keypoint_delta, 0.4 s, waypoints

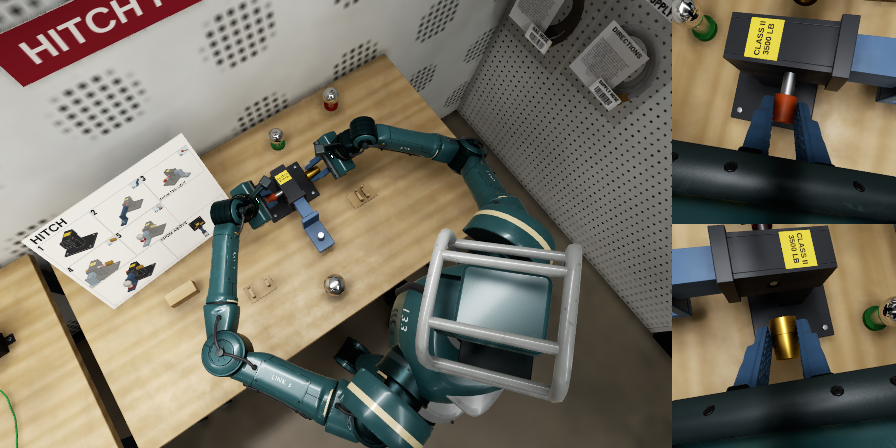R -49 1066 502, -60 79 -13, -53 -28 80, 26. L -164 1070 424, 31 81 49, 54 27 -80, 21. Base. Camera 1179, 1 95 31, 100 -1 0

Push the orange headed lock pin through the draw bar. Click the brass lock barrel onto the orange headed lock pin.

R500500500495496508506502491 L519500512493497510506503492 B500500500
